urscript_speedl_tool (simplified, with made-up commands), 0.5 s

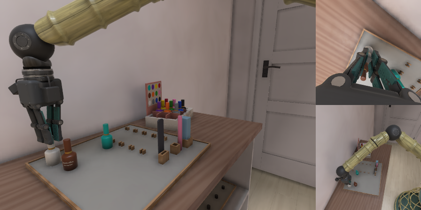R -294 165 426, 0 100 0, 44 0 90, 12. Camera 256, -1 21 98, 100 3 0

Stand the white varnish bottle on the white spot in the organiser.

speedl(in_tool([-0.005, 0.012, -0.096, 0.00, 0.00, 0.00]), a=5)
rq_move(255)
